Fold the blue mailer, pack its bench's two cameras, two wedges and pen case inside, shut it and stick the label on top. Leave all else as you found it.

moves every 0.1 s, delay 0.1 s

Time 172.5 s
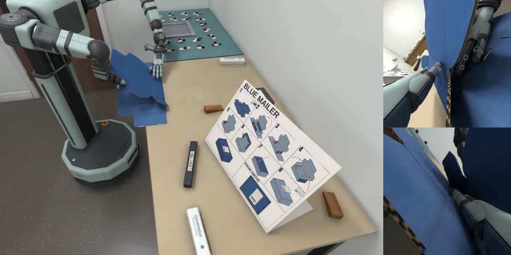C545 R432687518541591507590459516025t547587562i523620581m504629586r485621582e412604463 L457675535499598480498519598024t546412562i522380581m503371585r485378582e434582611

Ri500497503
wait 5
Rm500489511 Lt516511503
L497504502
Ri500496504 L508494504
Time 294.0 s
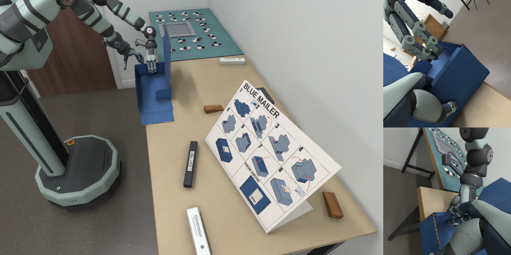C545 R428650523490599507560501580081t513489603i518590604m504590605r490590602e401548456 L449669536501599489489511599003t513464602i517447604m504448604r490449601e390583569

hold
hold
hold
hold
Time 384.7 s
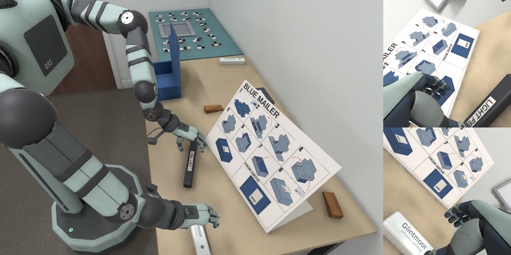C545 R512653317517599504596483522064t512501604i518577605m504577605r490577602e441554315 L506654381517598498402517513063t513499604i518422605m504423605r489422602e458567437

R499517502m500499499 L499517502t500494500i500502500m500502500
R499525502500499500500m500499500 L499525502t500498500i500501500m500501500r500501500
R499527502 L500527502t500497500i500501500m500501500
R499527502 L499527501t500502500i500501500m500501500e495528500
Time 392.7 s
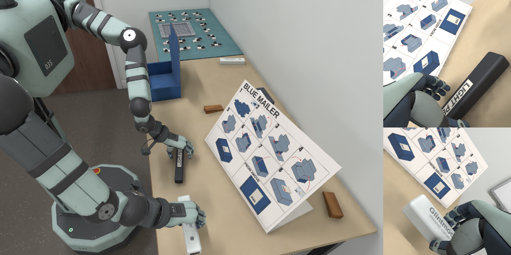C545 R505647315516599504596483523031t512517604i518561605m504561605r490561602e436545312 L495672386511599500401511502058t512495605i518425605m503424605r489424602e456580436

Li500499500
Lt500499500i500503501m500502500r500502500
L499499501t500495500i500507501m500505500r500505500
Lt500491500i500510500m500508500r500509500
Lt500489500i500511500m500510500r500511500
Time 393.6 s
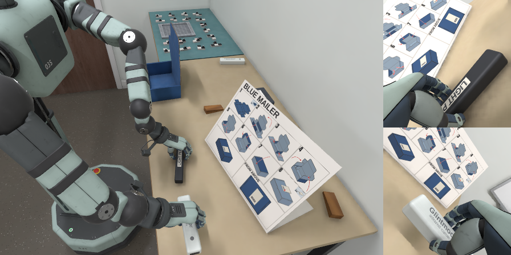C545 R505647315517599504596483523031t512517604i518561605m504561605r490561602e436545312 L495673386511599500401511502030t512483605i518441606m503438606r489439602e456581436

Lt501488497i500507498m500501499r500502500
Lt503473490i499514495m501503497r501504499
L499497501t504462482i499520491m501507495r501506498
L498482501t504465484
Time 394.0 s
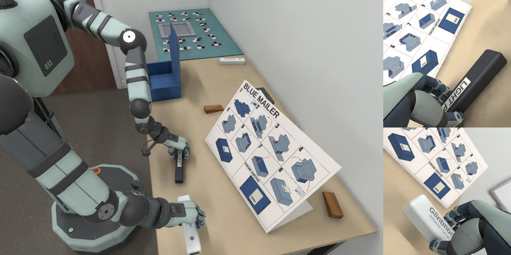C545 R505647315517599504596483523031t512517604i518561605m504561605r490561602e437545312 L495673386511599500401511502025t513480605i517443606m503443605r489443603e456581436

L497465501t503464483i499525490m500512496
L494459500e508478508
L491459499
L489459499t501464483i502526490
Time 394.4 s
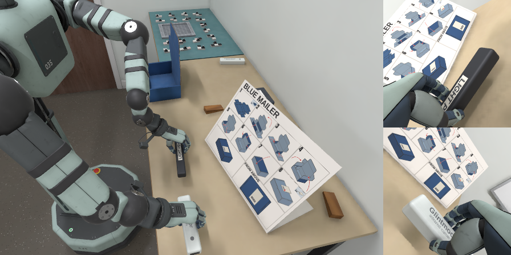C545 R505647315517599504596483523031t512517604i518561605m504561605r490561602e436545312 L494661386511599500401511502023t515479604i515443605m503444605r489445602e458574438

L488459499
L488460498e499470495
L489463498e496466493
L492477500t499464483m501509497e497479495
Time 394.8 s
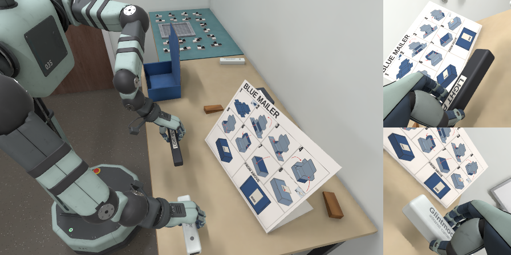C545 R505647315516599504596483523031t512517604i518561605m504561605r490561602e436545312 L489643385511599500401511502023t515479604i512443605m502445605r490447602e459562438

Le498492498
hold
R499499501
Lt498464483i504526490
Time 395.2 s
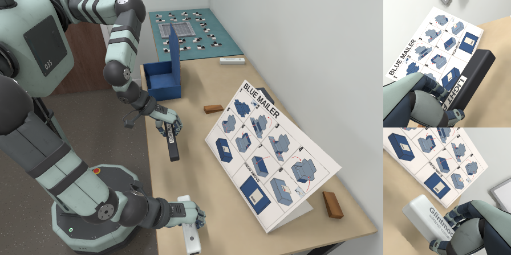C545 R505647315517599504596483523031t512517604i518561605m504561605r490561602e437546312 L487638385511599500401511502023t515479604i513443605m502444605r490447602e458556437

B497505504
B491515510
R498496504499500499500 L498498504499500500500i500523491 B484525517
L497497507 B478534523
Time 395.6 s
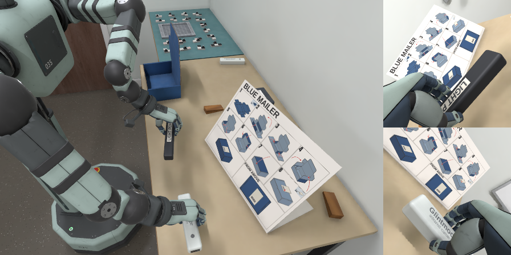C545 R505648319516599505596483524031t512517604i518561605m504561605r490561602e436545316 L487638388510599501401510500024t510481604i518445605m503444605r490444603e456556441

R497495506 Lt504462483i497520492 B473542529
Li495517493r500508497 B469548533
Lt508462483i495517493m501510496 B466551536
Li498520492 B465553538
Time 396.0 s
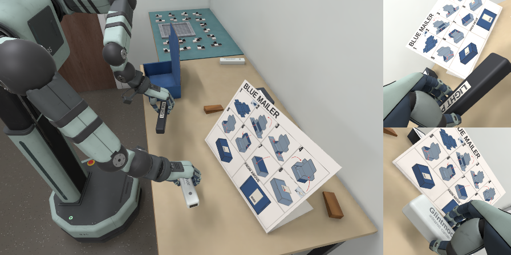C545 R502647351517598505593482532031t512517604i518561605m504561605r490561602e434545341 L478637418511599501401511492024t507481604i519446605m503444605r490443603e444556468

B466552538
Lt509462483r500506498 B467550536
B469547533
B473541529
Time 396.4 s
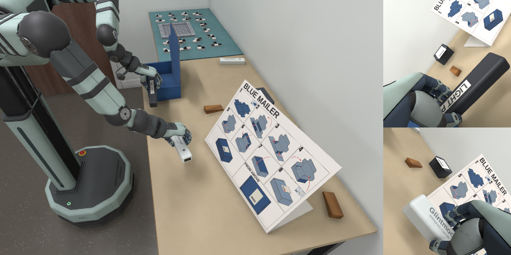C545 R494647390516598507589483543031t512517604i518561605m504561605r490561602e428545372 L463638454510599502402510481024t509481604i518445605m503444605r489443602e423556499

B478533523
B485524517
B491515510
hold
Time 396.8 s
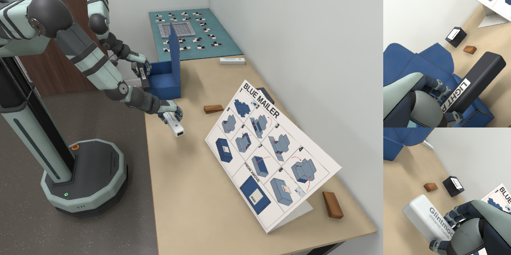C545 R486646415516598508585482549031t512517604i518561605m504561605r490561602e422546392 L450637477510599502404511473024t511481604i518445606m503444605r489444602e408556518

hold
hold
hold
Lt507462483i499522491m500509497
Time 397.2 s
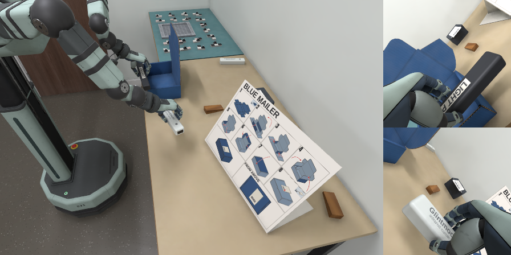C545 R486647416515598509585483549031t512517604i518561605m504561605r490561602e422546394 L450638478510599503404510473024t511481604i518445606m503444605r489444602e406556520

hold
hold
hold
hold
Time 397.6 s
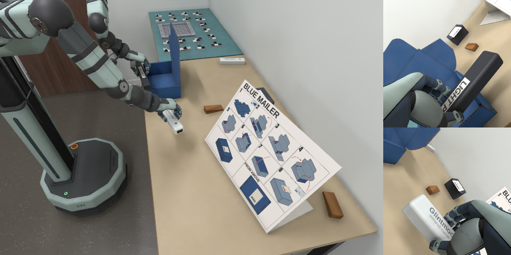C545 R486647417515598509585482550031t512517604i518561605m504561605r490561602e421545394 L449637479510599503404511473024t513481604i517444606m503445605r489445601e406556520

hold
R491487515500502499500 L509502517500501500500e500493511
R484475530500504499500 L520506534500503500500e500490526
R482470536500506499500 L524507542499503500500
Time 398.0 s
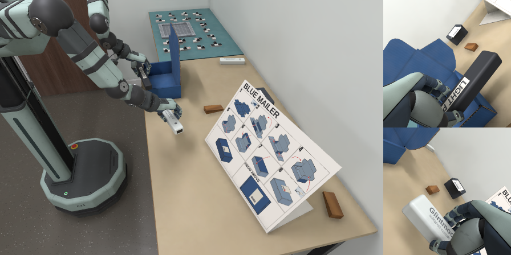C545 R485645418516598509586482548031t512517604i518561605m504561605r490561602e421543395 L451638480510599503404510474024t513481604i517444606m503445605r489446601e406555522

R483471536500506499500 L525508542499503500500
R483473534500506499500 L525508539500504500500
R483473532500506499500 L524508537500504500500
R483473532501505499500 L524507537500503499500
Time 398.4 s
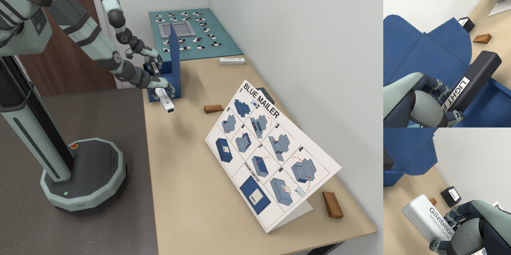C545 R477631436518598508590480540031t512517604i518561605m504561605r490561602e417526404 L464643500510600502403510479024t513481604i517444606m503445605r489446601e406554539

R484474531501504499500 L522509536500503499500
R489484519 L514516523
R495494507 L505524509
R499499500 L502528500
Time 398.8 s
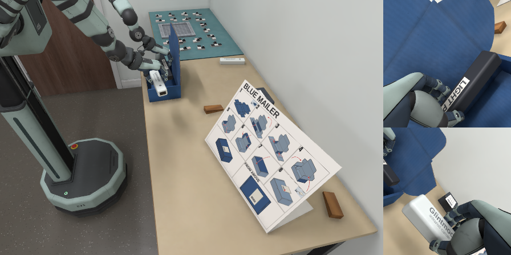C545 R471623447520598508591479535031t512517604i518561605m504561605r490561602e414519410 L473649512510599502402510483024t513481604i517444606m503445605r489446601e405559543

L502528498
L501528500
L500528502
L500529502
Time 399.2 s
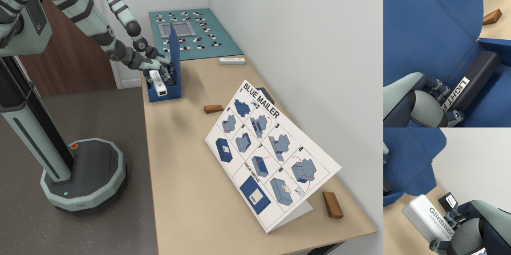C545 R472623446519598508591479536031t512517604i518561605m504561605r490561602e414519410 L474662512510599502402510483024t513481604i517444606m503445605r489446601e406569540

L500527501t502470489i500518493m501506498r500502500
L500516500t500489498i500506499m500502500r500501500
Lt500501500i499500500m500499500r500499500
L498499501i499499500
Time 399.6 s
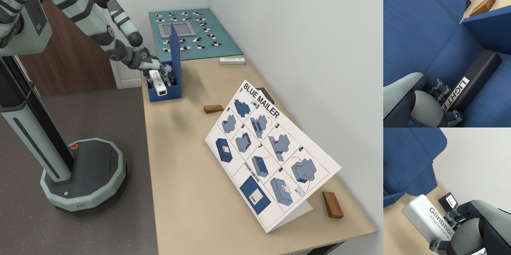C545 R472623446519598508591479536031t512517604i518561605m504561605r490561602e414519410 L475672512510599502402511482025t513481605i519444606m503444605r489445602e405576537

Rt501537485m499489497
Lt500500499i500499500m500499500r500499500
Lt500502500i500497500m500497500r500497500
Lt500505500i500494500m500493500r500493500
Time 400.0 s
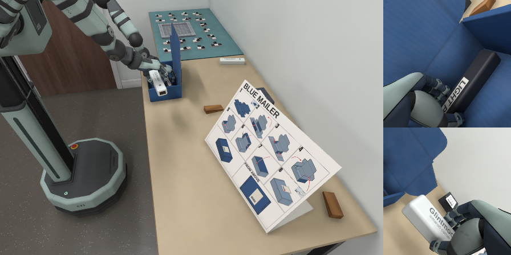C545 R472623446519598508591479536031t512517604i517561605m503561605r490561602e414519410 L474672512511599502402511482029t513484605i518442606m503443605r489444602e405576537

Li500493499m501490500r500492500
Lt500502500i500496500m501491500
Li500499500m501493500
Lt500499500
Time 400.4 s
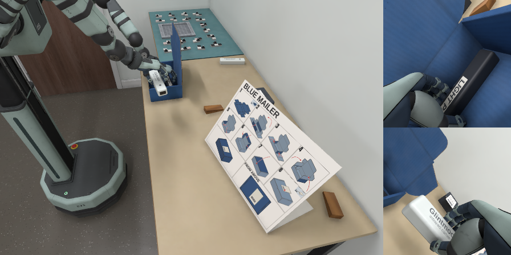C545 R472623446519598508591479536031t511517604i517561605m503561606r490561602e414519410 L474672512511599502402511482040t513488605i518435605m503434605r489437602e405576537

R499499501 L499496501t500499500r501499500
R499500503 L497479500t500499500e501486507
R500501505500501500500 L496461500m500500499e501472514
R500501506 L495452501m500503500
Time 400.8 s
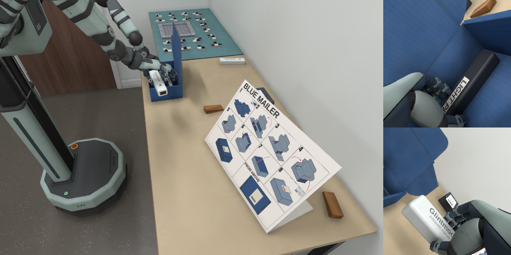C545 R472624447519598508591479535031t511517604i517561605m503561606r490561602e414520411 L474666512511599502402511482041t513487604i518435606m504431605r490435602e406569541

R499502507 L493453503m500504500
R499502506499501500500 L489458512
R500502506 L485464522500501500500
R500501507 L482473531500501499500
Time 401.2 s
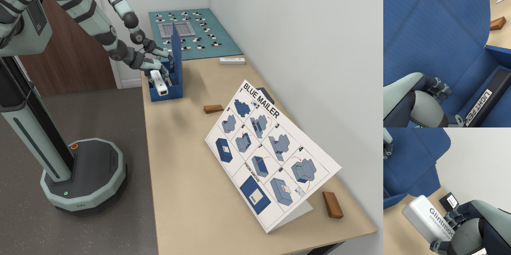C545 R472625449519598507592479534031t511517604i517561605m503561606r490561602e415521413 L471648515511599502402511482039t513486604i518435606m504434605r490435602e404557547

R500502507500501499500 L479480537500502498500
R500502506 L478484540500502498500e478486540
R500501506500501500500 L479484540500502498500
R500502506t503537485 L479485540500502498500
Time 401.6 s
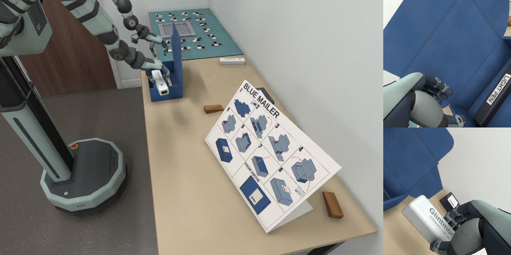C545 R473626452520598507592479533031t511517604i517561605m503561606r490561602e417522416 L463639530514599502402514485039t513486604i518435606m504435605r490435602e396546563

R500502505 L478485539501502498500
R500502505500501500500 L478485539501501498500
R500502505 L478484539500501498500
R500502505500501499500 L478484539500502498500e458499533
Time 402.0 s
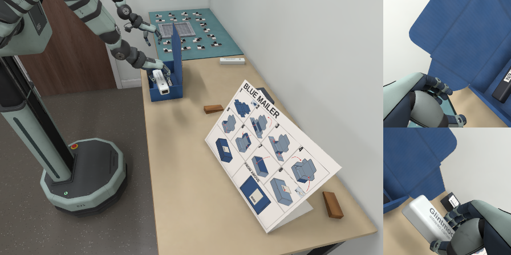C545 R474627454519598507592480532031t511517604i517561605m503561606r490561602e418523419 L454632547517599502402517487039t513486604i518435606m504435605r490435602e382541578

R500502505 L479485539500502498500
R500502505 L479485540500502499500
R499503508500501500500 L480485536500502499500
R494507522 L487491521500501499500
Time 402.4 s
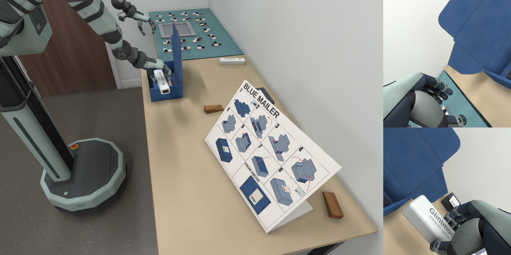C545 R474629457520598507593479531031t511517604i517561605m503561606r490561602e419524421 L446625565520598502402520490039t513486604i518436606m504435605r490435602e362540592

R488512538500501501500
R486514545
R486514546499501501500
R485514545
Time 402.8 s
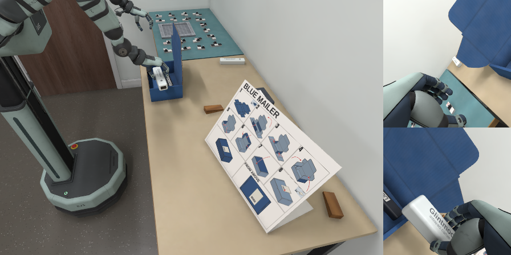C545 R470634471519598506593480530031t511517604i517561605m503561606r490561602e420528434 L443623571521598502403521491039t513486604i518435606m504435605r490435602e355541595

R483513545500501500500
R483513545500501500500e498523534
R484514546500501500500t504537485r500495499e497525532
R485514546e499530526
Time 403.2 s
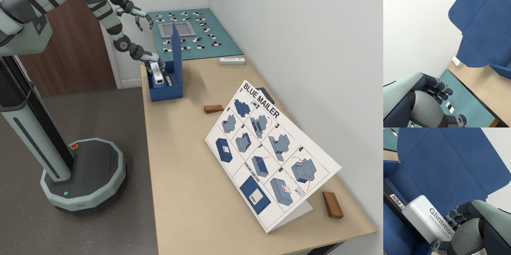C545 R463640492518598505594481529031t511517604i517561605m503561606r490561602e419537451 L442623571521598502403521491039t513486604i518436606m504435605r490435602e355541595

R486515543500501501500e502535517
R492520525e505536508
R498525508e507534499
R501527500 L499498498
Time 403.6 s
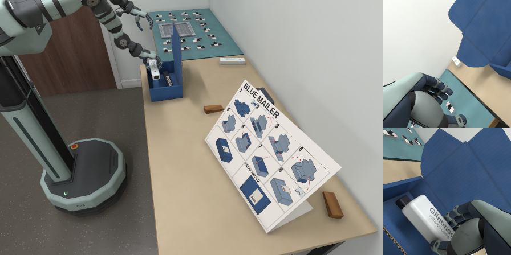C545 R458649509517599504595483527031t512517604i517561605m503561606r489561602e421554459 L443623571521598501403521491039t513486604i518435606m504435605r490435602e355541595

R501527498
R501527500e500527502
R501527501500499500500e502531496
R501527500
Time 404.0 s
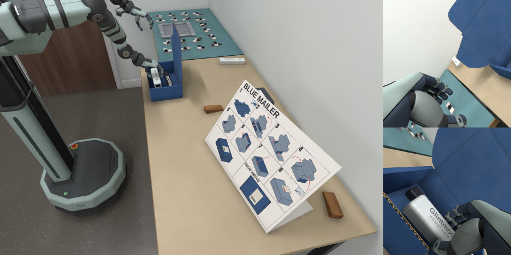C545 R459661509517599504595483527031t512517604i517561605m503561606r489561602e421563459 L443623571521598502403521491039t513486604i518435606m504435605r490435602e355541595

R501526499t502529491i500483495m501492498r500496499
R500515499t500510498i500494499m500497499r500499500
R499504499t500499500i500501500m500501500r500501500
hold
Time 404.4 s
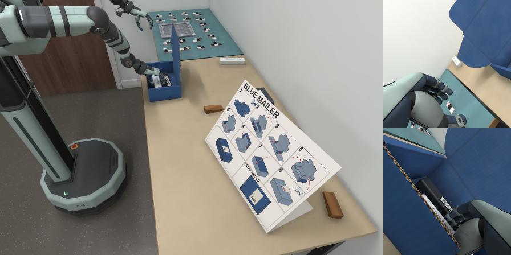C545 R460670510517599504595483528032t512516605i518561605m503561606r489562602e421572459 L443623571521598502403521491039t513486604i518436606m504435605r490435602e355541595

Ri500501500m500501500r500501500
Rt500500499r500501500
Rt500498500i500502500m500503500r500503500
Rt501493500i500506500m500506500r500506500
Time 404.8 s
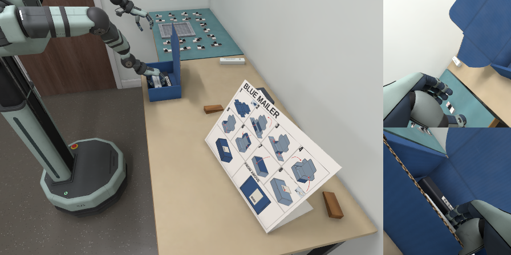C545 R460671510516599504595483528036t512515604i517563605m503563606r489563602e420573459 L443623571521598502403521491039t513486604i518435606m504435605r490435602e355541595

Rt501492500i500508500m500507500r500507500
Ri500505500m501504500r500504500
R499496499i500501500r500501500
R498482498i500498500r500499500
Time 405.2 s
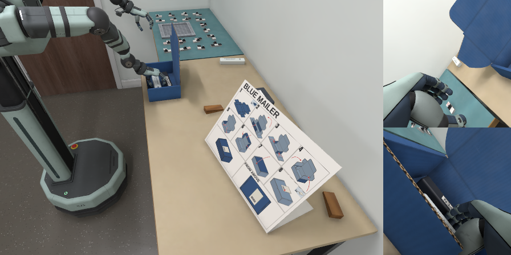C545 R460671510516599504595483528049t512508604i517570606m503569606r489570602e420573459 L443623571521598502403521491039t513486604i518435606m504435605r490435602e355541595

R497468497t501500500m500499500
R496462497t500502500
R496461497t500503501
R496461498
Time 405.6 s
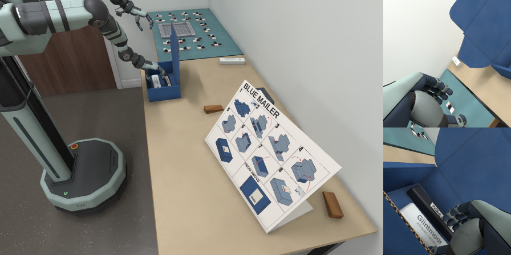C545 R459660509517598505594483528049t513507604i517568606m503569606r489569602e422563457 L443623571521598502403521491039t513486604i518435606m504435605r490435602e355541595

R497464498t500502500
R498478498
R499492499
hold
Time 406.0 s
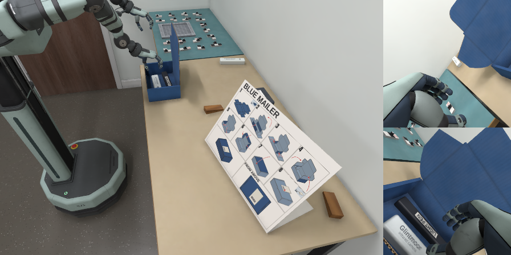C545 R458646509517598505594483528046t513510605i517568606m503568606r489569602e422552455 L443623571521598502403521491039t513486604i518436606m504435605r490435602e355541595

hold
hold
hold
R499500498 L499499497
R500501497
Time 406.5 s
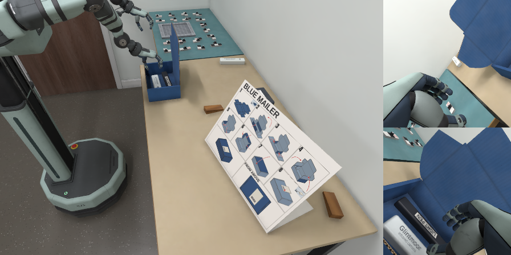C545 R458646509517599505594483528046t513510604i517568606m503568606r489569602e422552455 L443623571521598502403521491039t513486604i518435606m504435605r490435602e355541595

hold
hold
R499499499
hold
R499492499500496499500t500497500i500503500m500503500r500503500 L498499501500496500500t500503500i500496499m500497500r500496500
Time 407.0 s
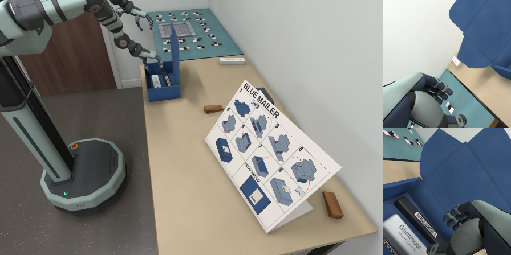C545 R458646509517599505594483528046t513510604i517568606m503568606r489569602e422552455 L443623571521598502403521491039t513486604i518435606m504435605r490435602e355541595

R499479498499489499500t500493500i500507500m500507500r500507500e503482486 L496501505500489500500t500507500i500493499m500493500r500493500
R498470497498484499500t500491500i500509500m500509500r500509500e502472479 L494503508500485500500t500510500i500490500m500490500r500490500
R496467496497482499500e499469478 L494504509500484500500t500510500i500490500m500491500r500490500
R492467494497482499500 L494504510500484500500m500494500
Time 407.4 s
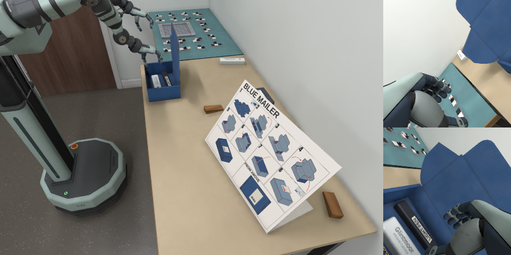C545 R458637508517598506588482545060t513504605i518576606m503576606r489576603e423541447 L441624574520598505405520475054t513494605i518427605m504427605r490427602e358540593

R486467492498483500500 L494504510499483501500i500497500r500497500
R483473491498483500500 L494504511499483501500
R485482491498482499500 L494504511500484500500
R488488492498482499500 L494504510500484500500
